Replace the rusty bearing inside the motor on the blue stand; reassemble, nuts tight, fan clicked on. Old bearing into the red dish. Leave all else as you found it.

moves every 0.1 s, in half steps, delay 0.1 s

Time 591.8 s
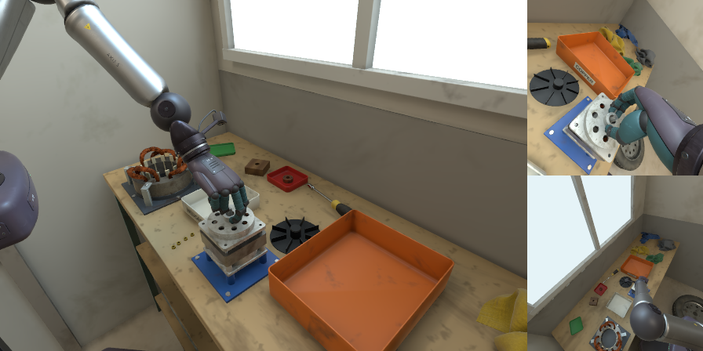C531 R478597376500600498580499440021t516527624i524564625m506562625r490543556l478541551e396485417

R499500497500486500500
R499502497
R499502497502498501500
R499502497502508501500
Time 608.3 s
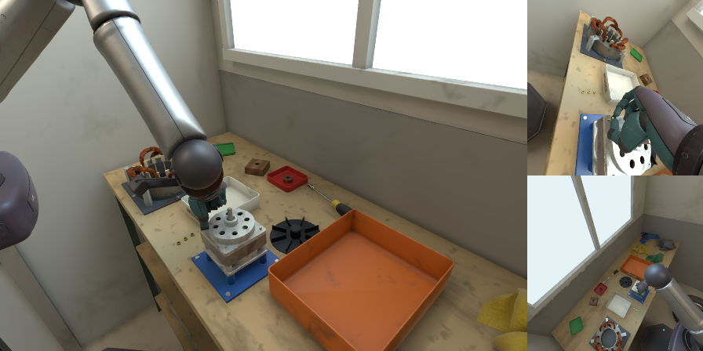C531 R463606379500600500480500598000t517535606i519556607m506544564r490542557l478541552e430487389

R498508499
R499508497
R498506499
R498506499
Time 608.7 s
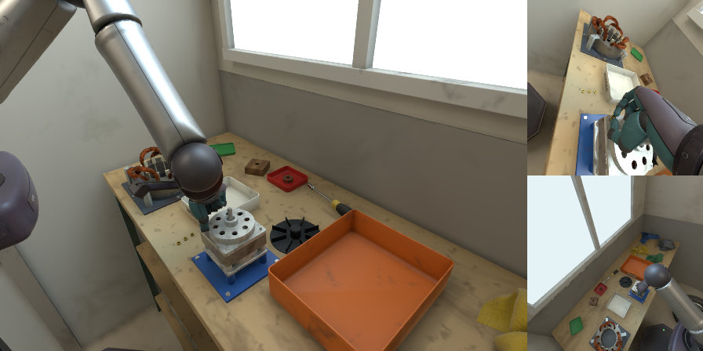C531 R463607379500600500480500598000t517535606i519556607m506544564r490542557l478541552e430488389

R500504500
R498504499500504500500
R499502497500518500500
R499502497500534500500
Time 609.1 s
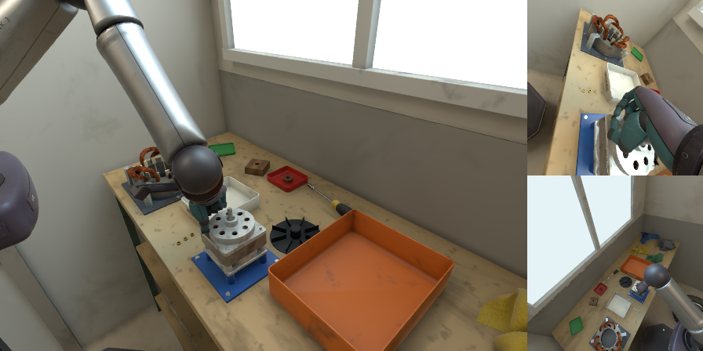C531 R463608379500600500481500598000t517535606i519556607m506544564r490542557l478541552e431488389

R499502497500552500500
R500502496500564500500
R500500496500566500500
R499500497500562500500
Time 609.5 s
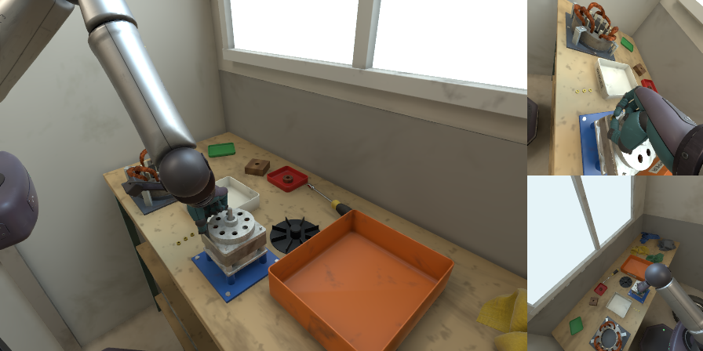C531 R463608378500600500502500600000t517535606i519556607m506544564r490542557l478541552e430486388

R499500497500544500500
R499500497500526500500
R499500497500512500500
hold
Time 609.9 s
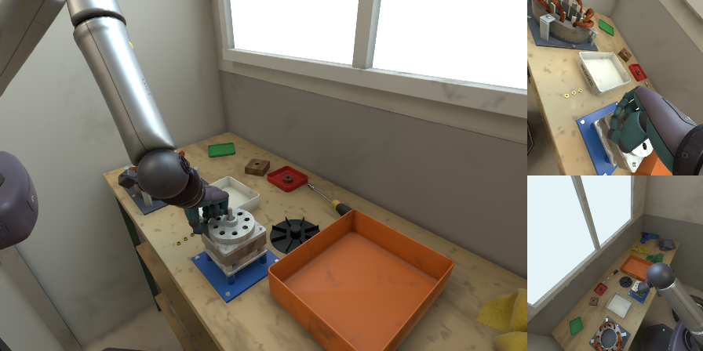C531 R463608378500600500528500596000t517535606i519556607m506544564r490542557l478541552e428484388

hold
Rt501504499i501497499r500501500
R498500499t501503499
Rt500501500i500499500r499500500
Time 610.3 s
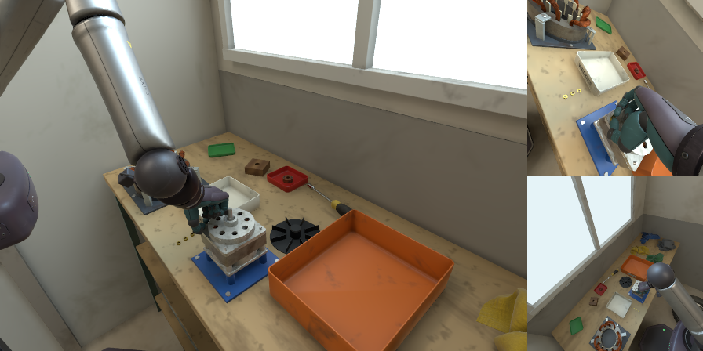C531 R463608378500600500530500595000t518535606i519556607m506544564r490542557l478541552e428483388

Rt500499500i500501500r500499500
Rt500496500i499503500
Rt500494502i499505500
Rt500496500i499506500m500500501r500500501l500500501
Rt500499500m500499505r500498503l500500503
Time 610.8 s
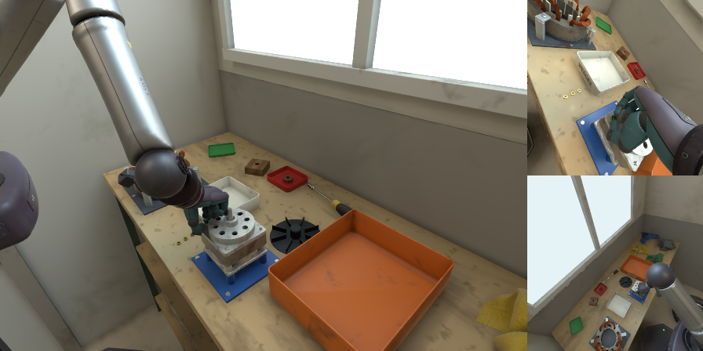C531 R463608378500600500530500595005t518532606i518559607m506544564r490542557l478541552e428484388

Rm500500506r500499506l501498505
Rm500500506r500500504l500499503
Rm500500505r500500503
Rm500500502r500500502l500500502
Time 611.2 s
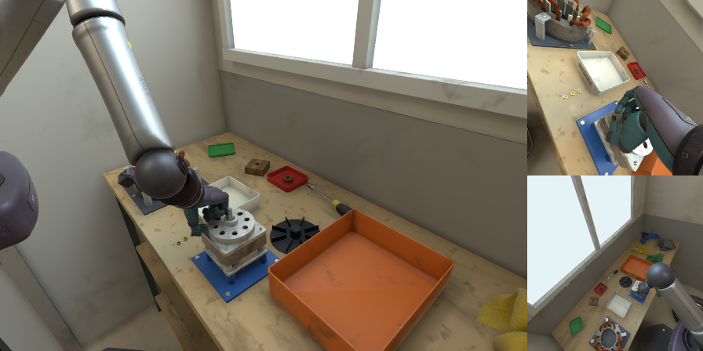C531 R463608378500600500530500595007t518531606i518563608m506544570r490540562l478540556e428484388

Rm500500502r500500502
Rm500500502r500500502
R498496499r500500502
R498494499r500500502l501500501
R498488499
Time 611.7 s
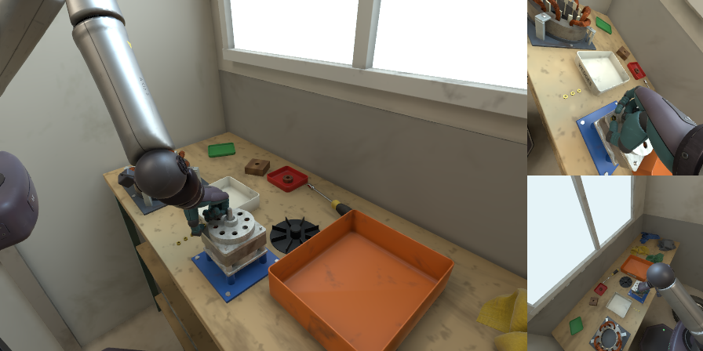C531 R463608378500600500530500595007t518531606i518563608m506544574r490540565l478540558e428483388

R498482499500502500500l500499501
R495468502500512500500l500499501
R487456505500528500500
R473460516500562500500
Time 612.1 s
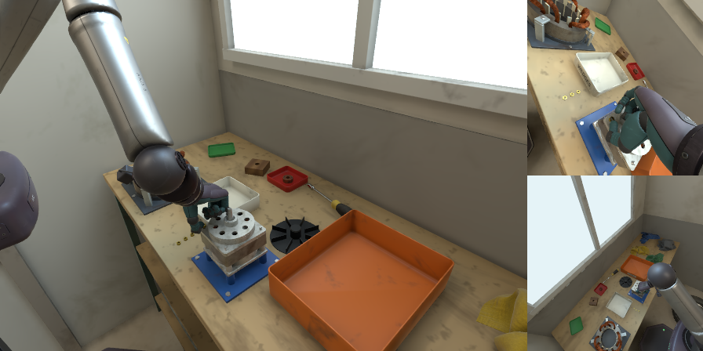C531 R463606378500600500531500595007t518531606i518563608m506544574r490540566l478539559e426482388

R457472527501594498500e412442528
R446488532500618500500e400450547
R439496532500626500500e387462565
R438500529499628502500e373476581
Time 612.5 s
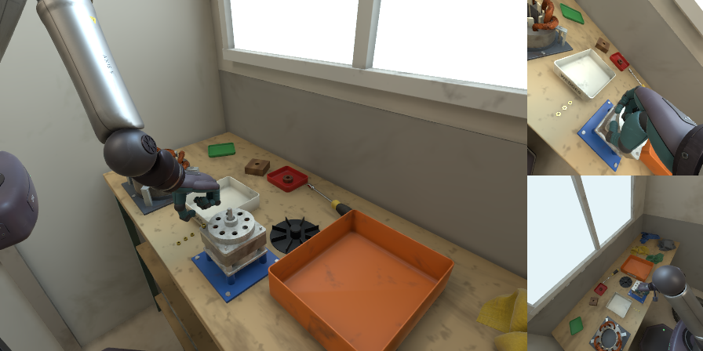C531 R459601382501600500565499576007t518531606i518563608m506544574r490540566l479539560e415473391

R437500526499626502500e356492595
R438500525499626502500e335510607
R439500527500624500500
R440502530500624500500
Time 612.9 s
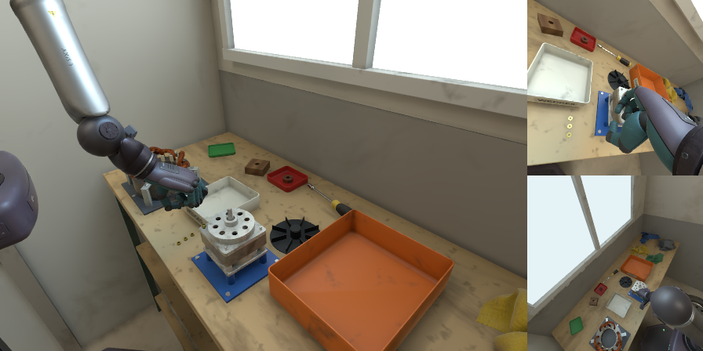C531 R450601386500600500598500520007t518531606i518563608m506544574r490540566l479539560e395470403

R443520533501620498500
R447542535501612498500
R458564529501588498500
R473580521501560498500
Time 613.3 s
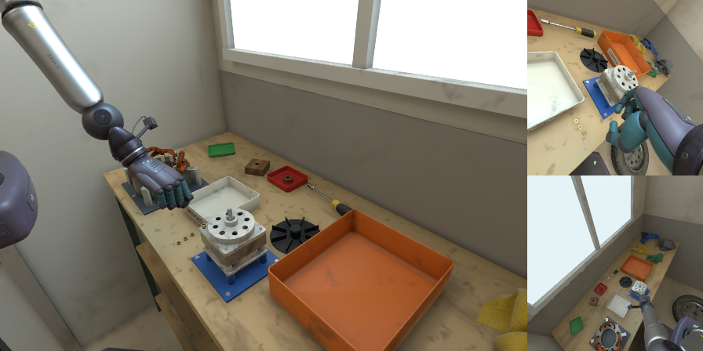C531 R442603390499600500591500459007t518531606i518563608m506544574r490540566l479539560e367481421

R485584509
R495584502500516500500
R496580498
R499576497
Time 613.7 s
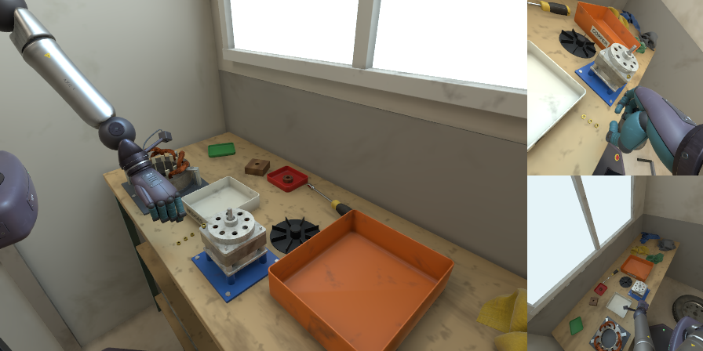C531 R438615393500600500577500437007t518531606i518563608m506544574r490540566l479539560e361498431

R499572497
R499568497
R499550497
R499530497
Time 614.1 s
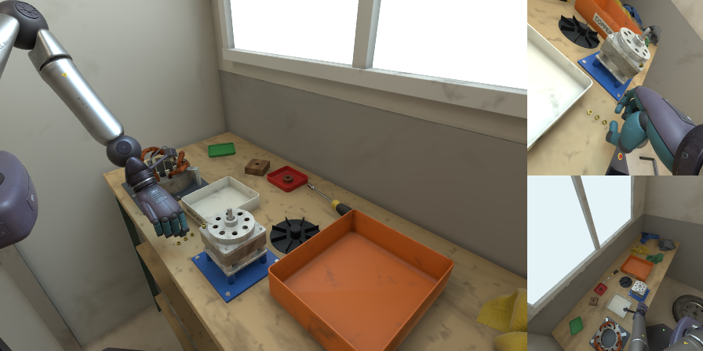C531 R438627393500600500576500436007t518531606i518563608m506544574r490540566l479539560e366507435

hold
hold
hold
hold
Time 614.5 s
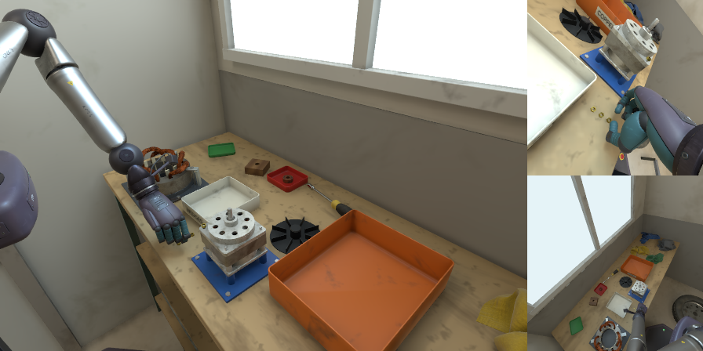C531 R438630393500600500577500436007t518531606i518563608m506544574r490540566l479539560e367510436

hold
hold
R502498496
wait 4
R500512496500504500500
R498524495500510500500
R498530495500512500500
R497528497
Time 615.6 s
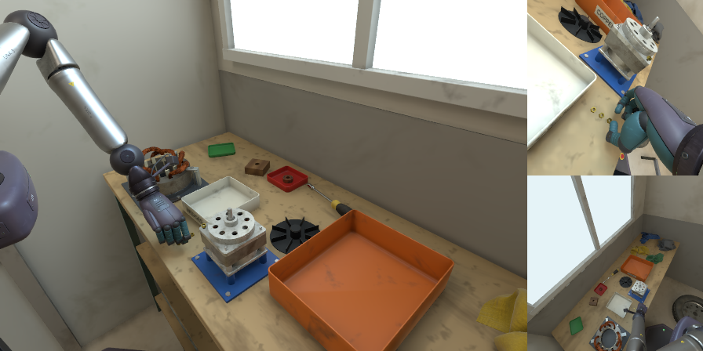C531 R438632393500600500576500434007t518531606i518563608m506544574r490540566l479539560e367512437

R497518497
hold
R499504497
hold
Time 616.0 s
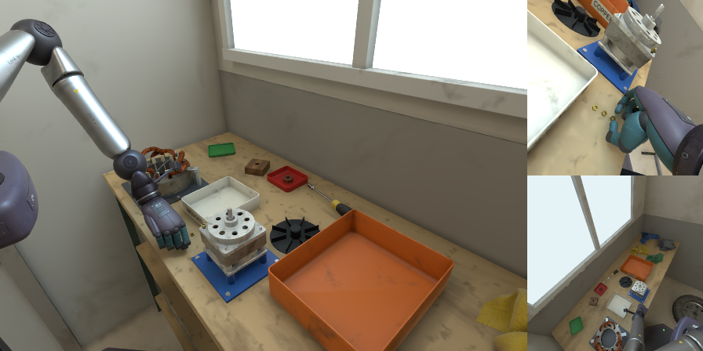C531 R438635393500600500573500432007t518531606i518563608m506544574r490540566l479539560e368516438

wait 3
R501500498
R501502498
hold
R501504498
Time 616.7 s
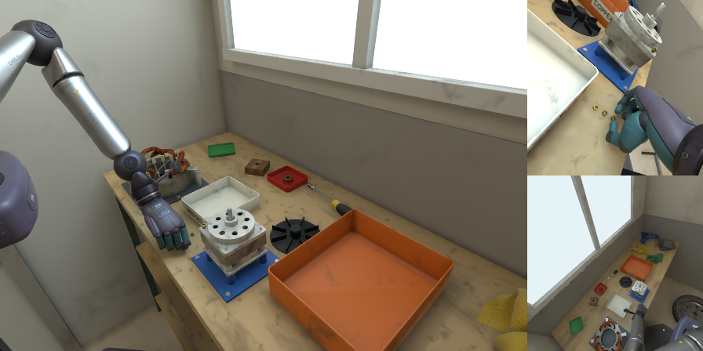C531 R438636393500600500573500432007t518531606i518563608m506544574r490540566l479539560e368516438

hold
R501504498
hold
R501504498
R501500498t500499500
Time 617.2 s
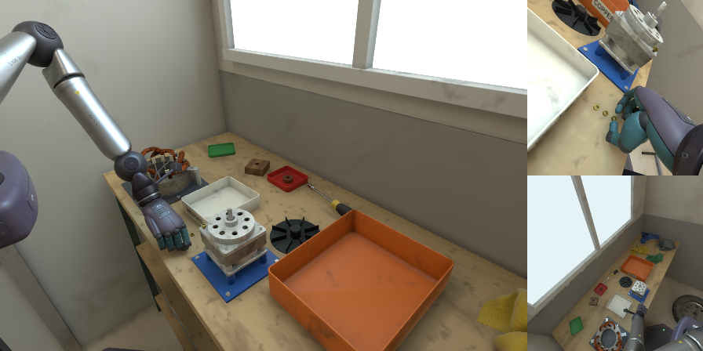C531 R438636393500600500573500431007t518531606i518563607m506544574r490540566l479539560e368516438

Ri500501501
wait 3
Ri499501501
Rt500505500i500496501
hold
R498500499i501495500
Rt500502500i501495500
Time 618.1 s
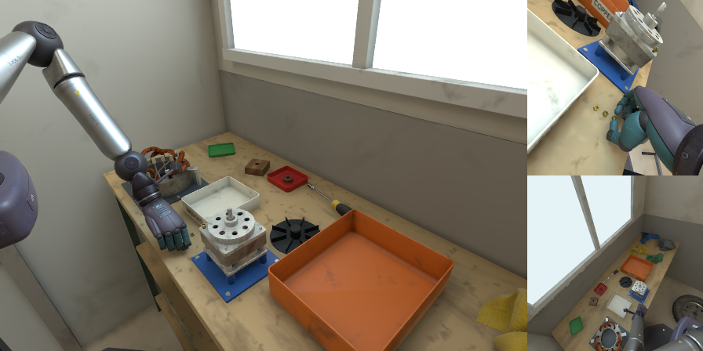C531 R438636393500600500573500432003t518534606i518560608m506544574r490540566l479539560e368516438

Ri501495500
Ri500495500
Rt500499499i500499499
Rt500502498i500498498m500500497r500500497l501500498
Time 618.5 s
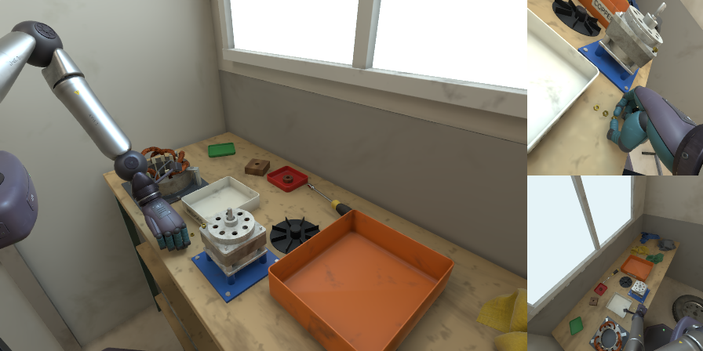C531 R438636393500600500573500432000t517534607i519556608m506544574r490540566l479539560e368516438

Rl501500497
Rt501504499i501497499m500500497r500500497
Rm500500497r500500497l500500497
Rm500500497r500500497
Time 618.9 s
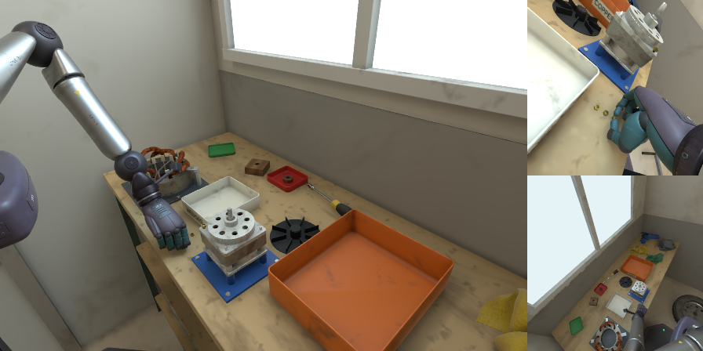C531 R438636393500600500573500432000t518535606i519556607m507544571r490540563l479539557e368516438

Rm500500497r500500497l500500498
Rm500500497l500501498
hold
Rm500501498r500501498
R501498498
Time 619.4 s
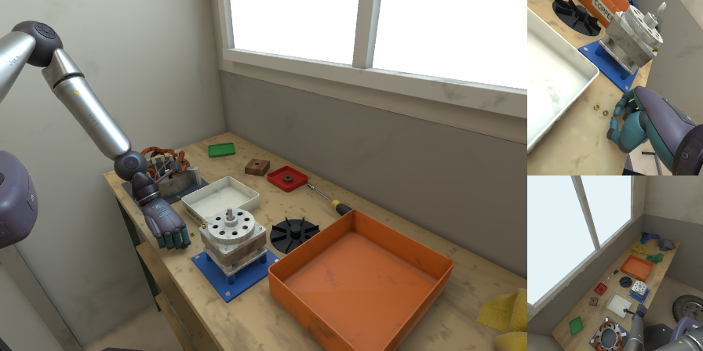C531 R438636393500600500573500432000t518535606i519556608m507544566r490540559l479540554e368516438

R501494498l500501499
R499490497t500504498i500496498m500500499r499501499
R500484496
R500478496
R499468497m500500499r500501499l500500499
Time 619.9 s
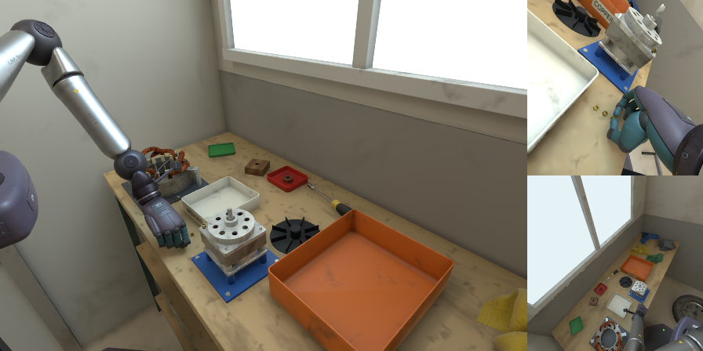C531 R438635393500600500573500432000t518535606i519556608m507545565r490541558l478541553e367515438

R499446497
R499418497
R501382498
R506356492500496500500
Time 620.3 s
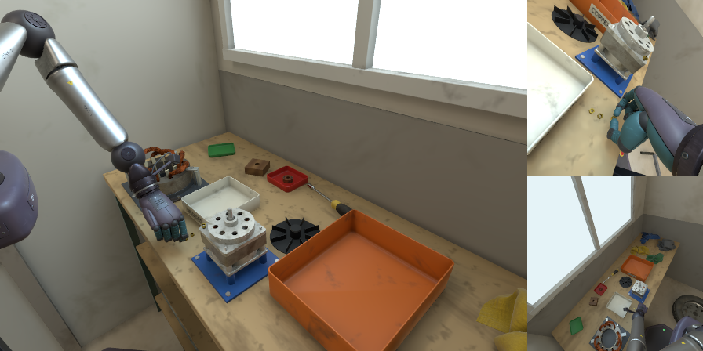C531 R438628393500600500573500432000t518535606i519556608m507545564r490542557l478541552e365509436

R520342480502486501500
R540352461502472501500
R564386437500454500500
R585422420500440500500
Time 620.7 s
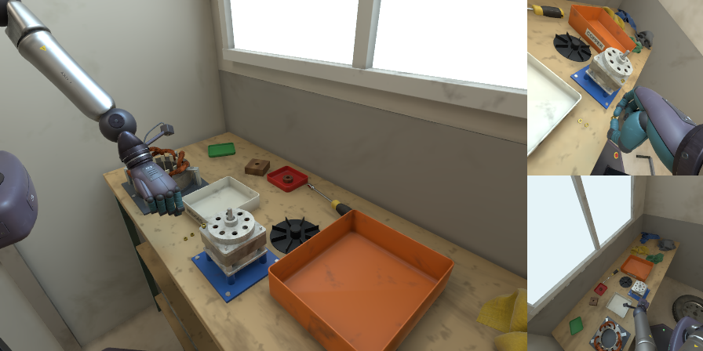C531 R441606392500600500577500436000t518535606i519556608m507545564r490542557l478541552e360491427

R595456411500434500500
R596476414501434498500e685412369
R594488415501434498500e670442368
R595492416502432496500e655466371
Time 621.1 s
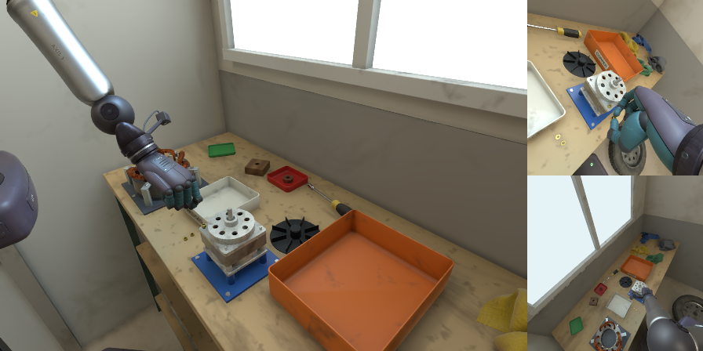C531 R452597381499600500591501459000t518535606i519556608m507545564r490542557l478541552e384472410

R599496413503428499500e647484371
R596506414503430499500e636504380
R585522420502436501500e628526402
R562542436502450501500e612544437
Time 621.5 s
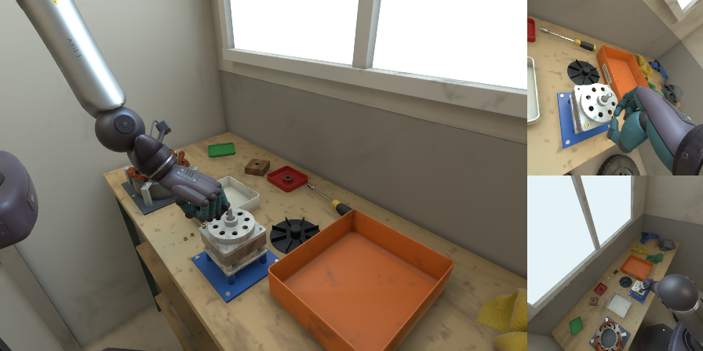C531 R469596368500600500600500497000t518535606i519556608m507545564r490542557l478541552e406468391

R535554457e591554473
R514552478
R502536490
hold
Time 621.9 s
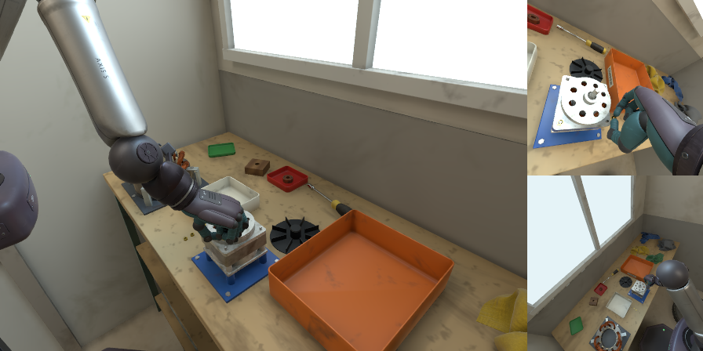C531 R477603360499600500598501519000t518535606i519556608m507545564r490542557l478541552e422475384

hold
hold
hold
R498500499
hold
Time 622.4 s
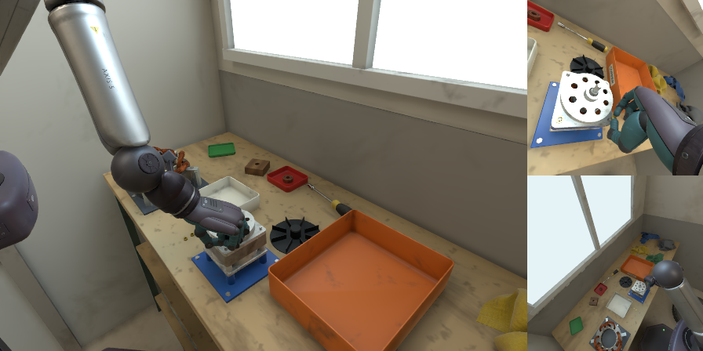C531 R477605359500600501598500519000t518535606i519556608m507545564r490542557l478541552e424477384

hold
R497500501
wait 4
R496502500498500499500
R495504502
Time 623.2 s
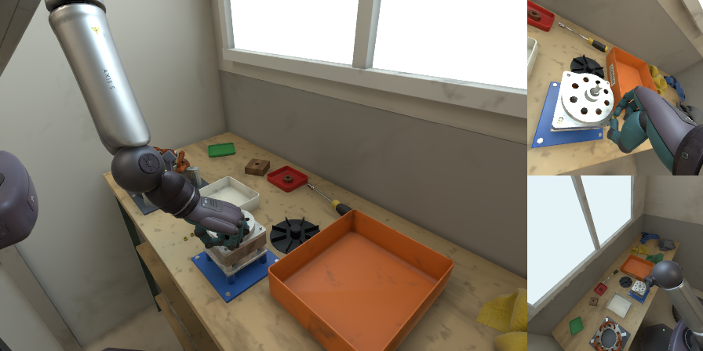C531 R477605360500600500598500519000t518535606i519556608m507545564r490542557l478541552e424477385

R495506502498498499500
R497508501
R498508499
R499508497
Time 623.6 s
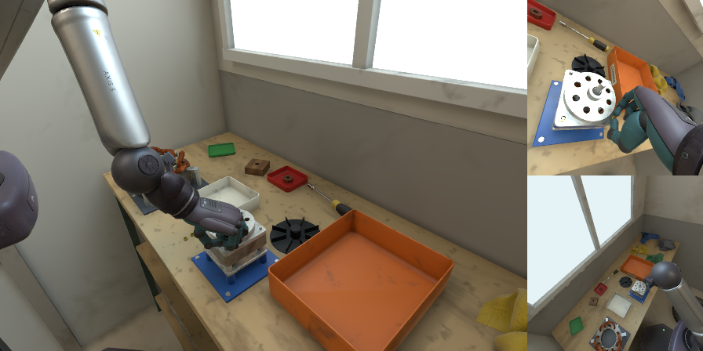C531 R476606360500600500598500520000t518535606i519556608m507545564r490542557l478541552e424478386

R498506499
R498506499
hold
R498504499500504500500
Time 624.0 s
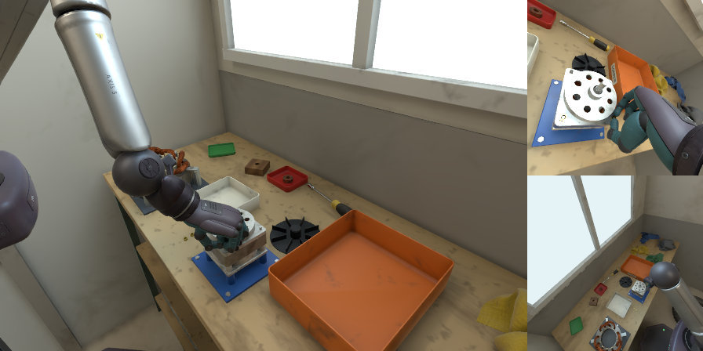C531 R477608360500600500598500520000t518536605i519556608m507545564r490542557l478541552e425479386

R496504498500518500500t500502500i501496498
R495502498500534500500
R495502498500542500500i501496499
R495502498500534500500
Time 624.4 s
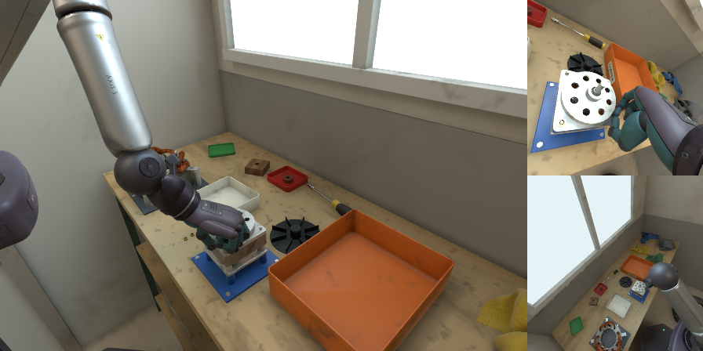C531 R477608360500600500599500511000t518539604i519555607m507545564r490542557l478541552e424480388

hold
hold
hold
R494502499
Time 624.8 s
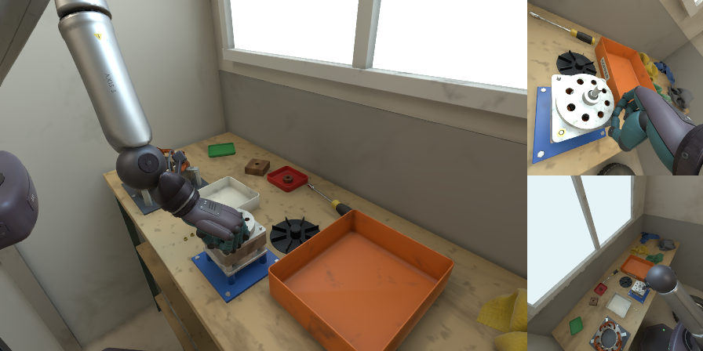C531 R477608360500600500600500499000t518540604i519554608m507545564r490542557l478541552e422480391

hold
hold
R498498499
hold
hold
Rt500501500i500495498
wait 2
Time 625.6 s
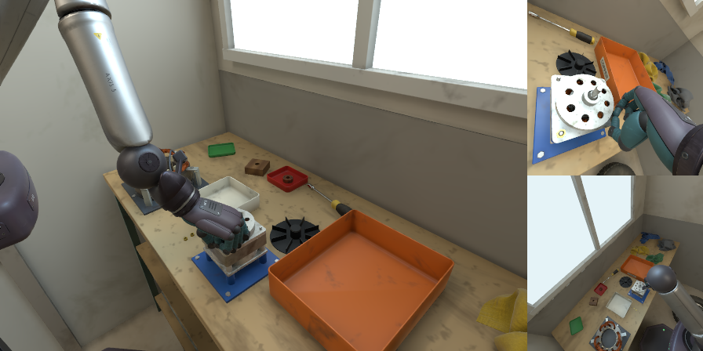C531 R477608360500600500600500499000t518540605i519554608m507545564r490542557l478541552e422480391

R496500498t500498501i500500499m500500502r500500502l501500501
Rt500493501i500506499m500500505r500499504l501498506
Rt500491502i499509500m500499509r500498508l500499504
Rt500491503i499509500l500499503
Rt500493502i499505501m500500505r500499505l500500502
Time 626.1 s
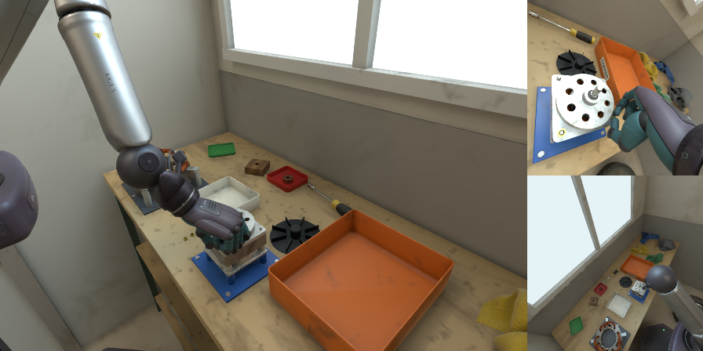C531 R477608360500600500600500499001t518535605i519558607m507544569r490541561l479539556e422480391

Rt500496501r500500502
Rt500500499
Rl501500502
hold
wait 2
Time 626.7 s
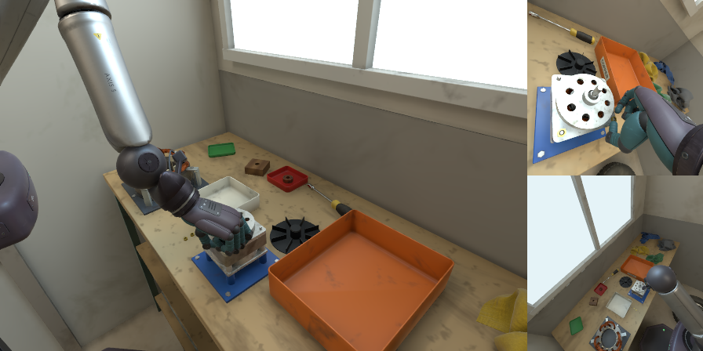C531 R477608360500600500600500499009t518530606i518564608m507544574r490540566l479539559e422480391

R498494499
R498482499
R498468499
R499458497
R499458497
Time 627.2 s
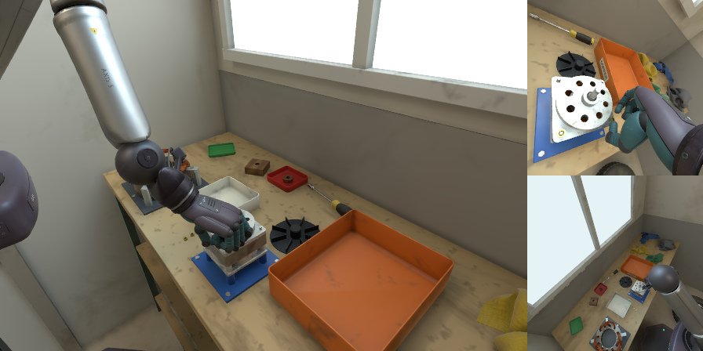C531 R477605360500600500600500499009t518530606i518564608m507544574r490540566l479539559e421478390

hold
R498484499
hold
hold
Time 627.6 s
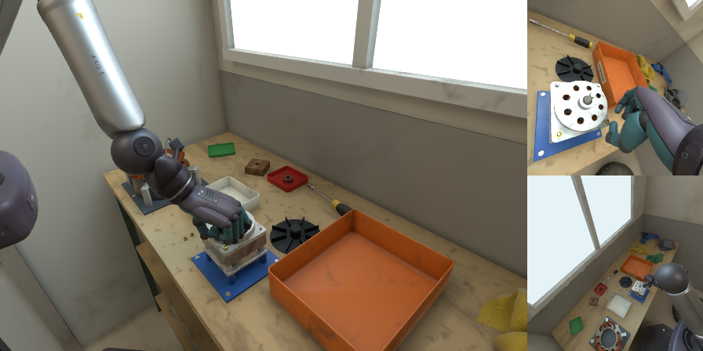C531 R477601360500600500600500499009t518530606i518564608m507544574r490540566l479539559e418473387

hold
R496470500
R490444507501504498500
R469438530501518498500
R443452558500532500500
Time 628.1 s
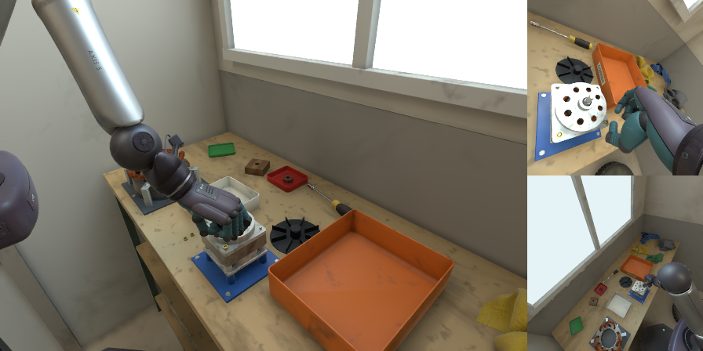C531 R477598360500600500600500499009t518530606i518564608m507544574r490540566l479539559e415470385

R422472581500542500500
R411486594500548500500
R407494594500550500500
R402500598500554500500
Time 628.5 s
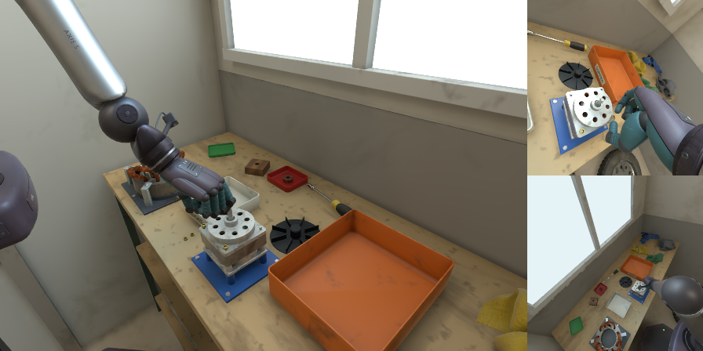C531 R467592370500600500598500481009t518530606i518564608m507544574r490540566l479539559e398466395

R395504606500556500500
R396518609500556500500
R404542599501552498500
R422564581502542501500
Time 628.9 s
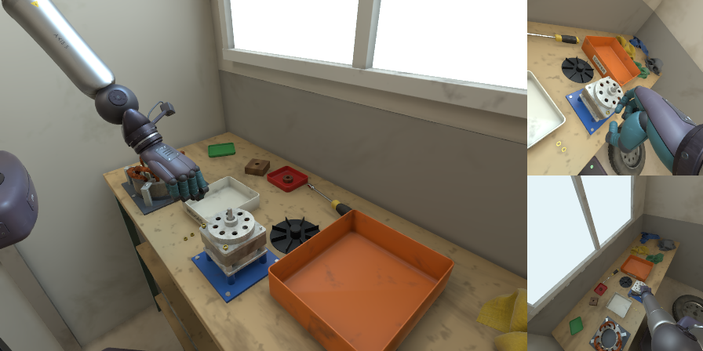C531 R453593385500600499588500453009t518530606i518564608m507544574r490540566l479539559e373474413

R447582555502530501500
R466588531502518501500
R483588514
R491586505
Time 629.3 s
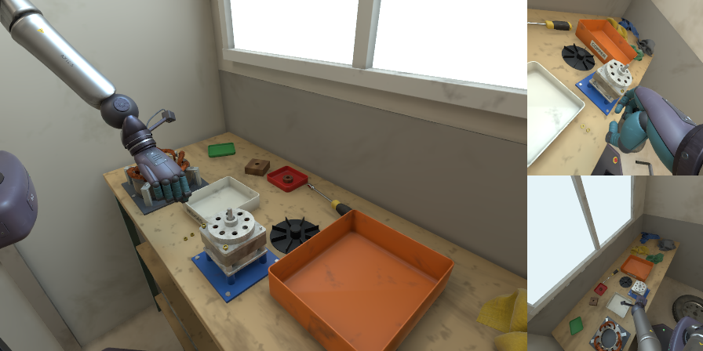C531 R443603396501600500578499437009t518530606i518564608m507544574r490540566l479539559e361487424

R496582500
R498580499
R499580497
R499578497
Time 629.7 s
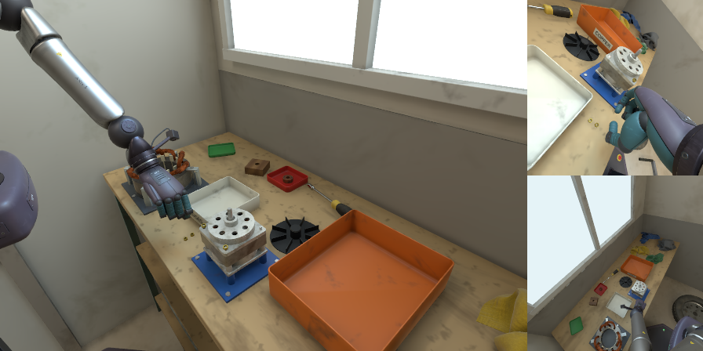C531 R442616397501600500577500436009t518530606i518564608m507544574r490540566l479539559e365497431

R499574497
R499562497
R499540497
R500522496
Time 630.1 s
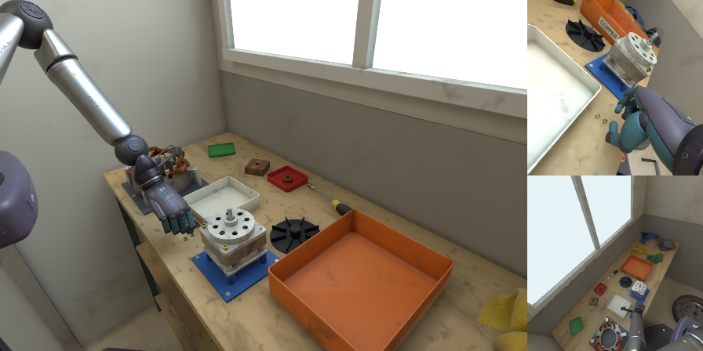C531 R442628397501600500577500436009t518530606i518564608m507544574r490540566l479539559e368507435

R499508497500500500500
R501502498
hold
hold
